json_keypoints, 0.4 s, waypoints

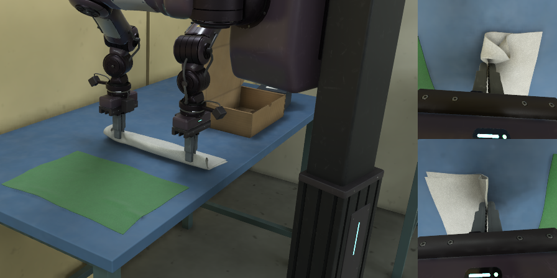R 296 62 31, 0 0 -100, -21 98 0, 2. L 543 115 30, 0 0 -100, 21 -98 0, 3. Base. Camera -577 897 560, 65 -67 -37, -70 -71 5
{"right": {"points": [295.7, 62.4, 150.6, 298.1, 51.2, 30.6, 293.4, 72.9, 30.5]}, "left": {"points": [543.2, 114.9, 150.2, 545.4, 103.6, 30.2, 540.7, 125.8, 30.2]}, "base": [0.0, 0.0, 0.000]}

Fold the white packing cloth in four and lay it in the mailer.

{"right": {"points": [292.6, 75.6, 138.0, 297.8, 50.6, 18.0, 287.1, 99.7, 17.9]}, "left": {"points": [540.5, 127.2, 138.3, 545.5, 102.4, 18.4, 535.1, 151.0, 18.2]}, "base": [0.1, -0.1, 0.000]}
